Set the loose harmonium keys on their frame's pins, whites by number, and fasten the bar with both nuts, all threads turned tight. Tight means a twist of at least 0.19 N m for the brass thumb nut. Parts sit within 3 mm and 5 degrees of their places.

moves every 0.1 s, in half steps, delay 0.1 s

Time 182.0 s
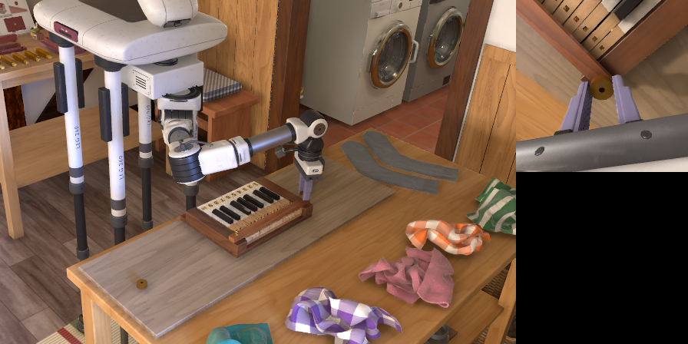C529 R553741637501600501473499596026e470702605

R500504500500546500500
R500504500500590500500
R500504500500612500500
R500504500500616500500
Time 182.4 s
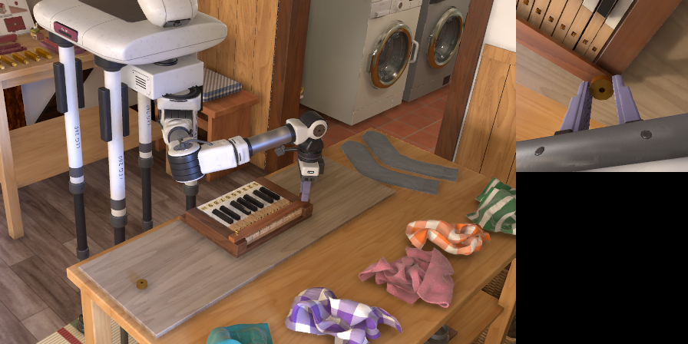C529 R553741637501600501516499599026e469699606

R500504500500616500500
R500504500500616500500
R500504500500616500500
R500504500501616502500
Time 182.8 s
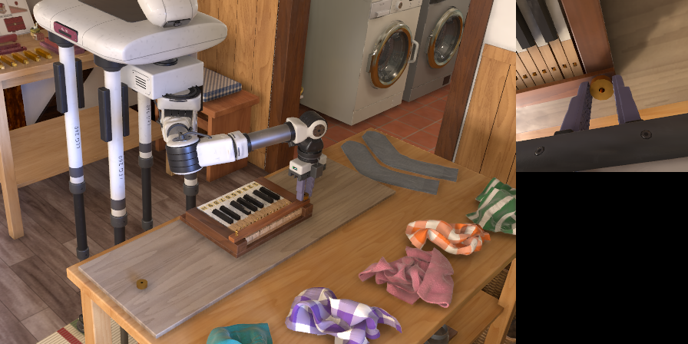C529 R553741637501600501579499562026e468695606

R500504500501618502500
R500504500500618500500
R500504500500616500500
R500504500500616500500
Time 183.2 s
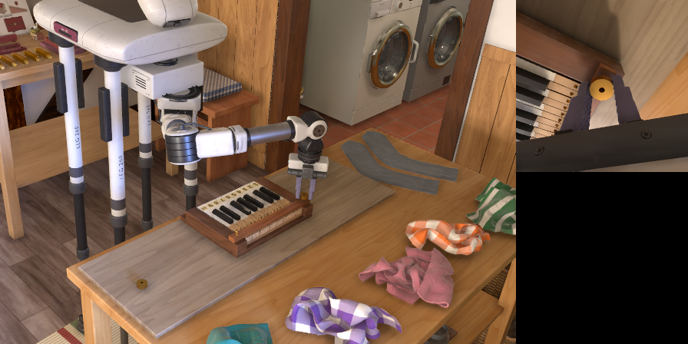C529 R553741637501600501596500471026e467687608

R500504500500618500500e496474508
R500504500500618500500e500492503
R500502500500616500500e501494502
R500502500500616500500e502504499
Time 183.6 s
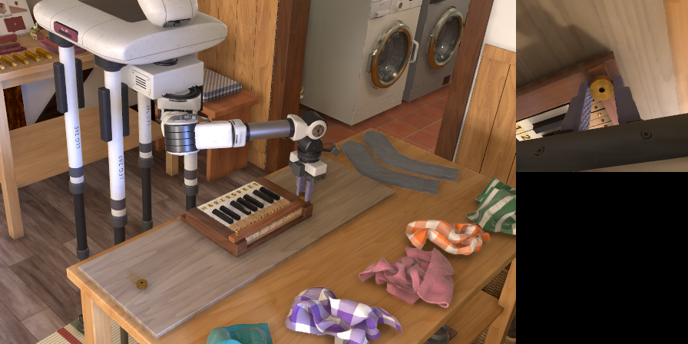C529 R553741637501600501541501409026e466684609

R500502500501616502500
R500502500501616502500e503502500
R500502500500616500500e502504499
R500502500500616500500e500500500
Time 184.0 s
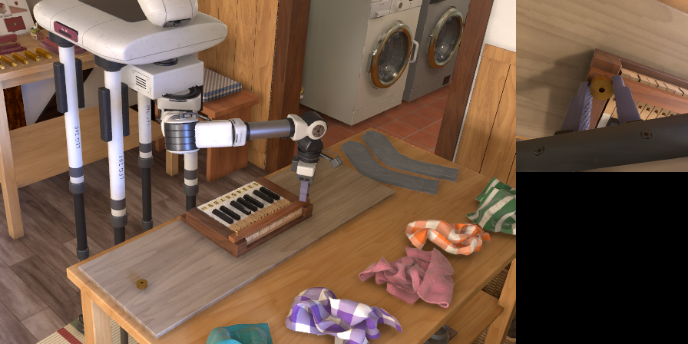C529 R553742637501600501458501409026e466684609

R500502500500616500500e502506499
R500502500500616500500
R500502500501614502500e502502499
R500502500501614502504e502502499
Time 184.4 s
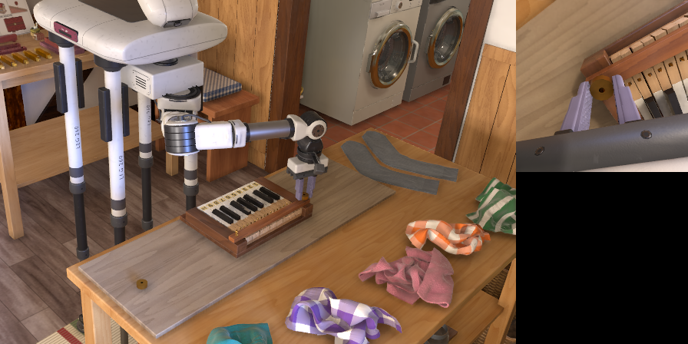C529 R553742637501600501404501472025e466684609

R500502500500616500500e502504499
R500502500500616500500e502504499
R499502498501616502500
R499502498501608502500
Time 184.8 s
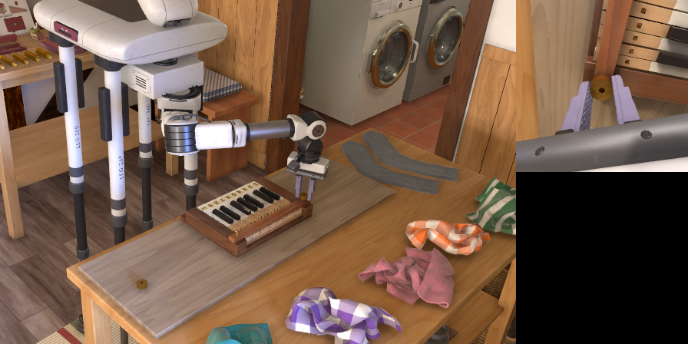C529 R553742637501600501410501544025e466684609

R499502498501568502500
R499502498500526500500
hold
hold
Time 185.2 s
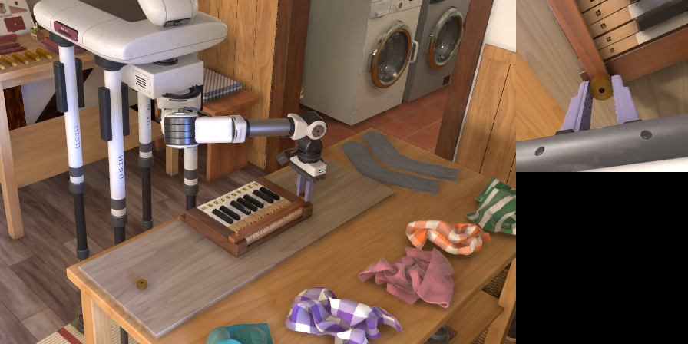C529 R553742637501600501444500583025e466680610

hold
hold
R499502498501500502510
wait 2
R500502500500498500500
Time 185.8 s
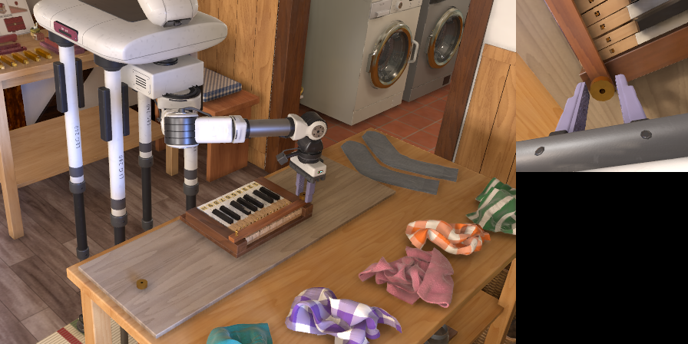C529 R553742637501600501445499583035e466680610

R501500502500472500500e502514496
R500498503500428500500
R500498500500398500500
R500498500499386498500e506538488
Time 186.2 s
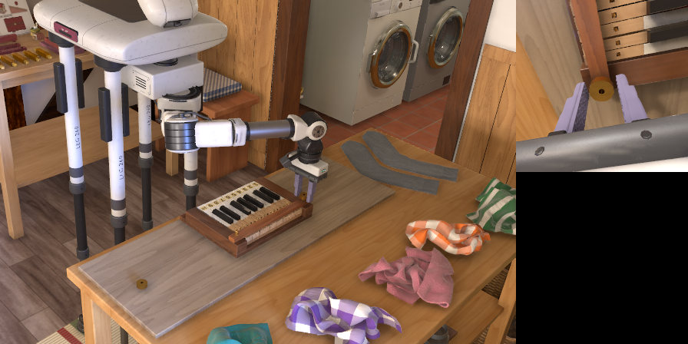C529 R553742637501600501414500551035e466684609

R500500500499384498500
R500500500500386500500
R500500500500386500500
R501500502500384500500
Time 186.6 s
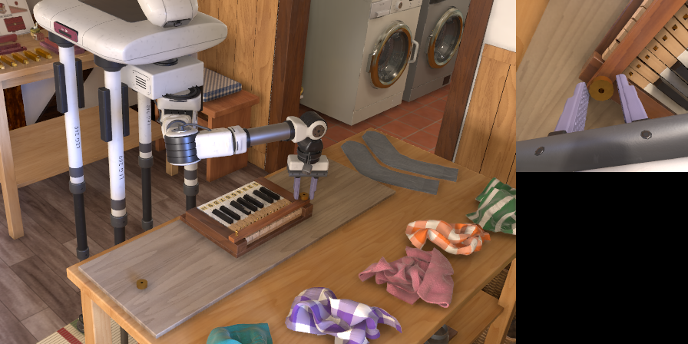C529 R553742637501600501405501470035e467692607

R500500500500384500500
R500500500499386498500e509530495
R500500500499386498500
R500502500500384500500e503516498
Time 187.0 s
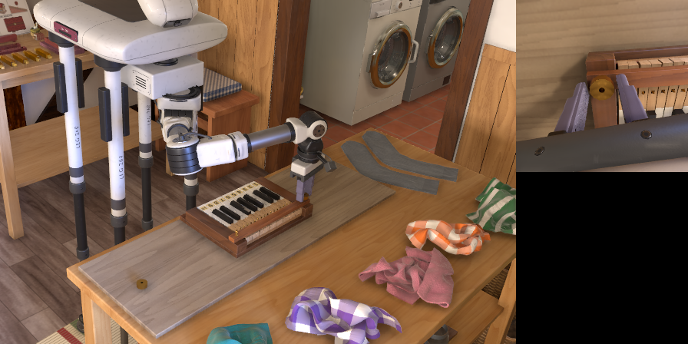C529 R553742637501600501450501413035e468696606

R500502500500384500500e501494502
R500500500500386500500
R500498500500386500500
R500500500500384500500e498494501
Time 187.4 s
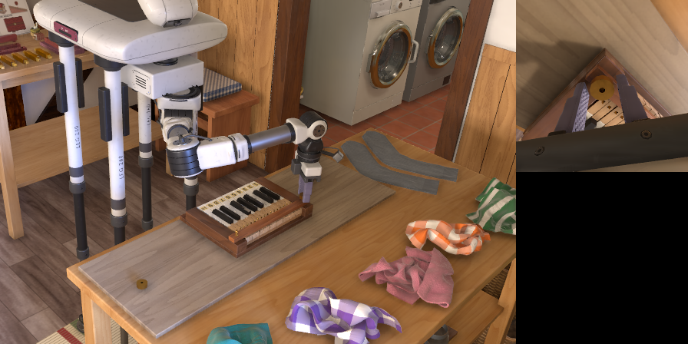C529 R553742637501600501532501405035e469698606

R500502500500384500500
R500500500500386500500
R500500500500386500500e500500500
R500500500500384500500e497484502
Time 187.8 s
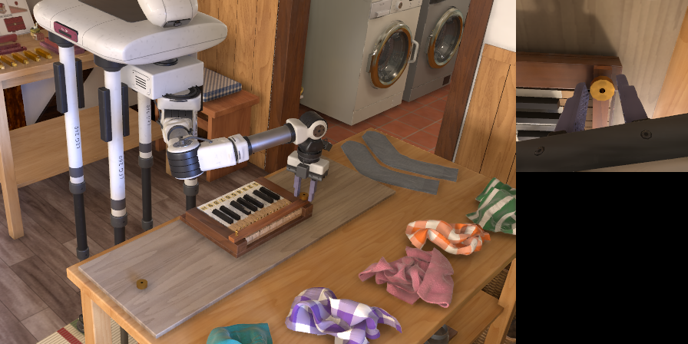C529 R553742637501600501596500472035e469699606

R500498500500384500500
R500500500500386500500
R500502500500386500500e500498500
R500500500500384500500e498490501
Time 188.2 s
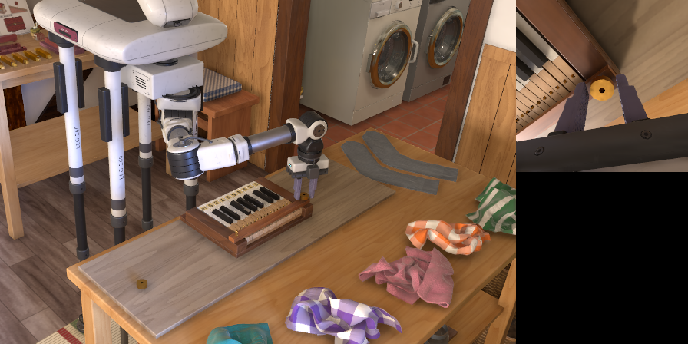C529 R553742637501600501590499544035e469699606

R500498500500384500500
R500500500500386500500
R500502500500386500500
R500500500500384500500
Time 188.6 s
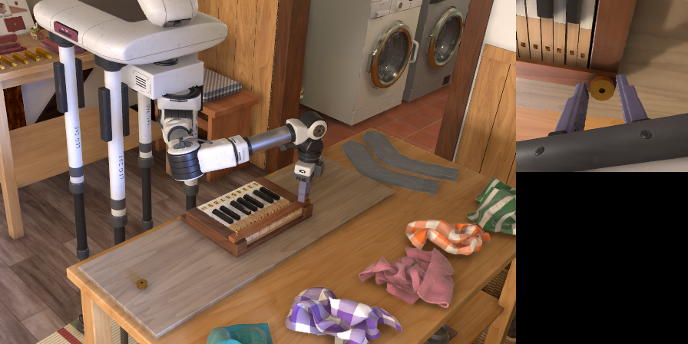C529 R553742637501600501516499599035e469701605

R501500502500410500494
R500500500500456500500
R500500500500488500500
R500500500500500500494
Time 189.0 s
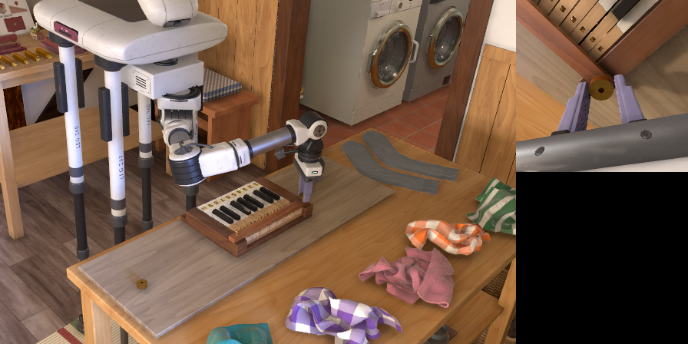C529 R553742637501600501475499597029e470703605

R500500500
R500500500500500500494
hold
hold
R500500500500526500500
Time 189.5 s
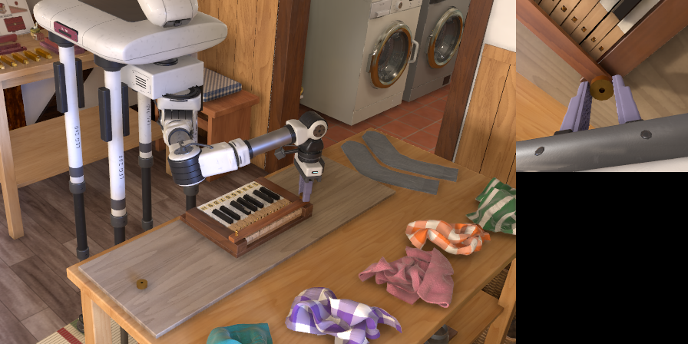C529 R553742637501600501475499597027e470703605

R500502500500572500500
R500502500500604500500
R500502500500614500500
R500502500500614500500
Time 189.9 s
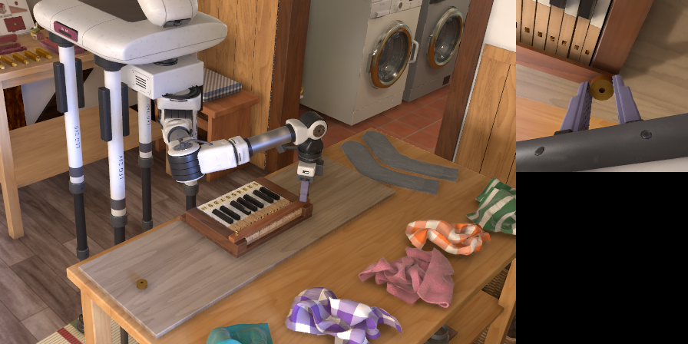C529 R553742637501600501529499596027e469701605

R500502500500616500500
R500502500500616500500
R500502500500616500500
R500502500500616500500
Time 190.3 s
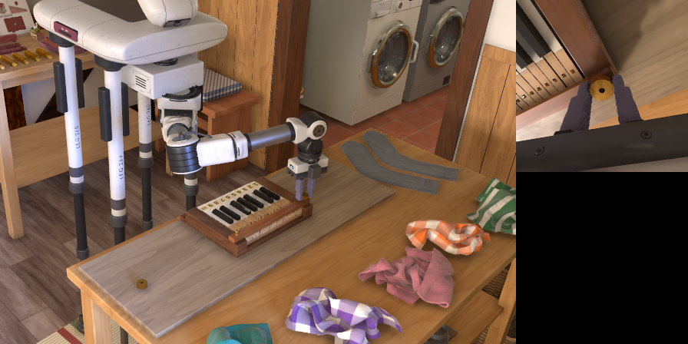C529 R553742637501600501595499531027e468694606

R500502500500616500500
R500502500500616500500
R500502500500616500500
R500502500500616500500
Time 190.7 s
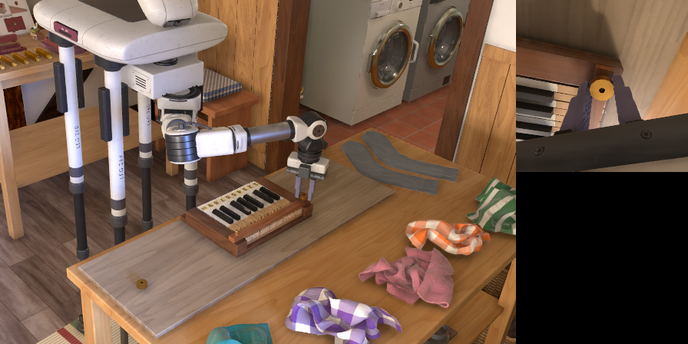C529 R553742637501600501586500448027e467688608

R500502500500614500500
R500502500500616500500e497490502
R500502500500616500500
R500502500500616500500e499504498
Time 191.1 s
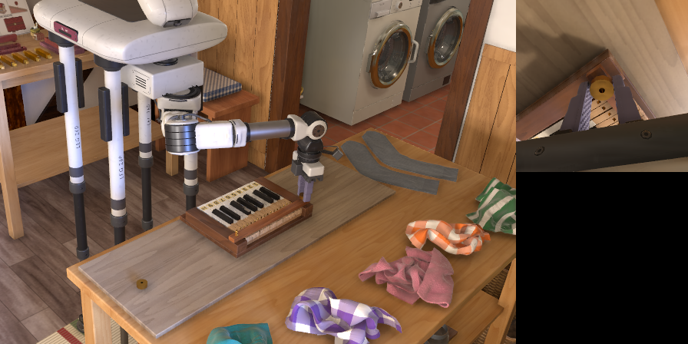C529 R553742637501600501518501402027e466683609

R500502500500616500500e499504498
R500502500500616500500e500508497
R500502500500616500500e498506497
R500502500500616500500
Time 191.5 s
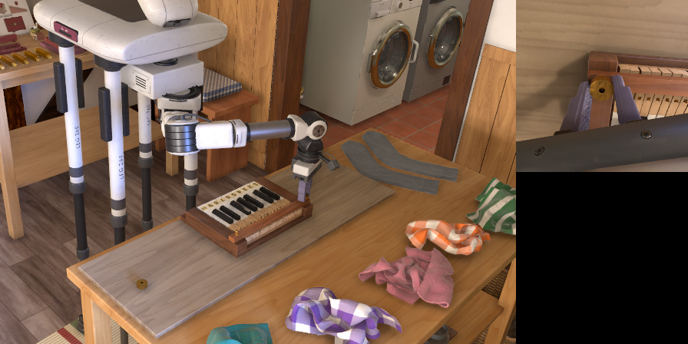C529 R553742637501600501437501422027e467685609

R500502500500616500500e499502498
R500502500500614500500e499504498
R500502500500614500500e500510497
R500502500500616500500e499504498
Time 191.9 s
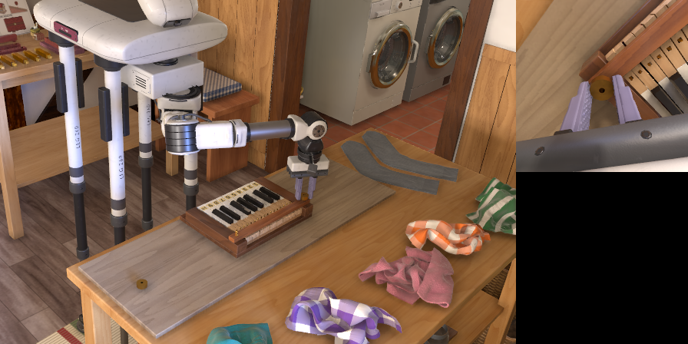C529 R553742637501600501401501485027e467684609

R499502498500616500500
R499502498500616500500
R499502498500616500500
R499502498500590500500e497476510
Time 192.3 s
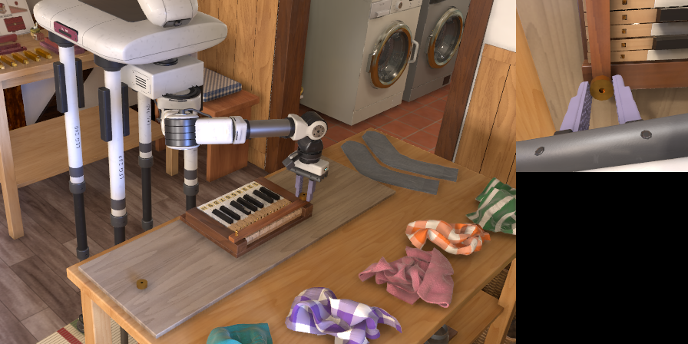C529 R553742637501600501431500572027e466679611

R499500498500546500500
hold
hold
R499500498500498500510
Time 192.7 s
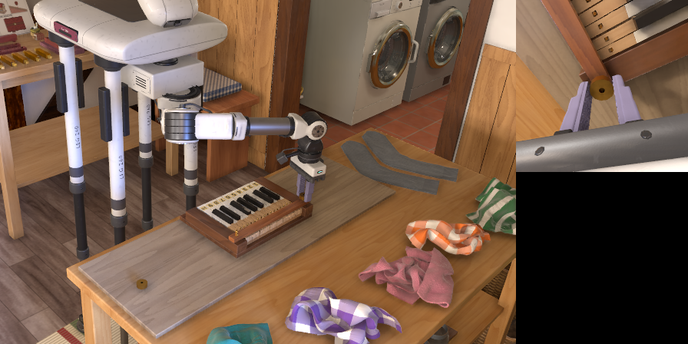C529 R553742637501600501447499585027e466678612

R499500498500498500508
hold
hold
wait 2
R501500502500492500500
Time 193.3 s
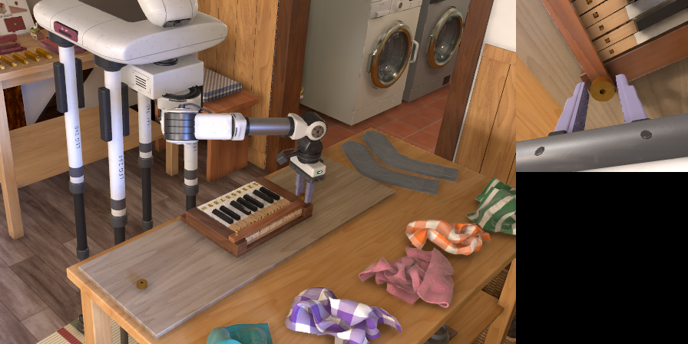C529 R553742637501600501447499585035e466678611

R501500502500452500500
R500500500500410500500
R500500500500390500500
R500500500500386500500
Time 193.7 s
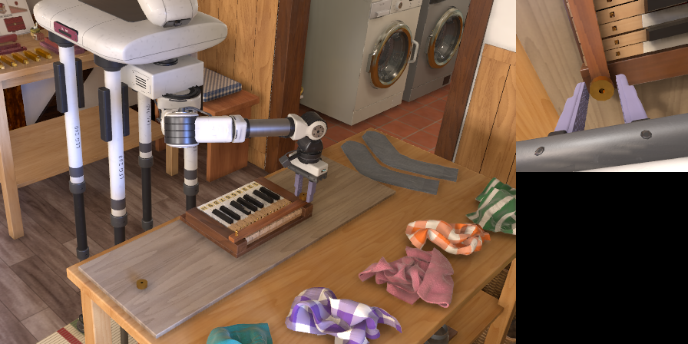C529 R553742637501600501416500554035e466682610

R500500500499384498500e506540488
R500500500500384500500
R500500500500384500500
R500500500500384500500
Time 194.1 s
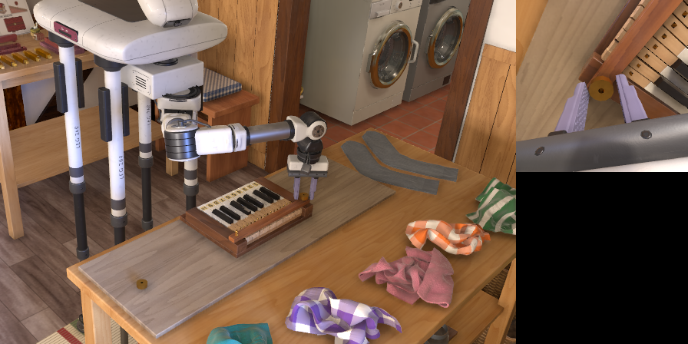C529 R553742637501600501402501483035e467689608

R500500500499384498500
R500500500500386500500
R500500500500386500500e508534494
R500502500500384500500
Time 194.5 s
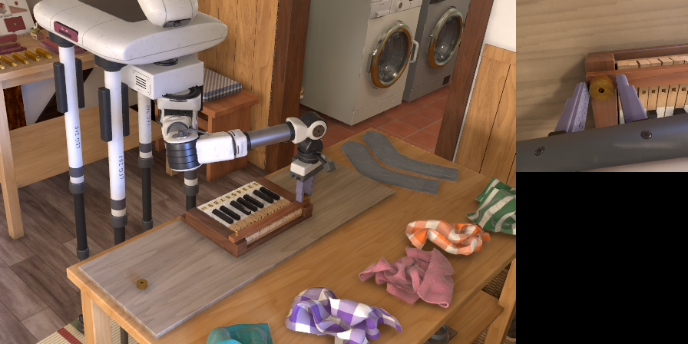C529 R553742637501600501457501410035e468696606

R500502500500384500500
R501500502500384500500e498492501
R500500500500384500500
R500500500500386500500
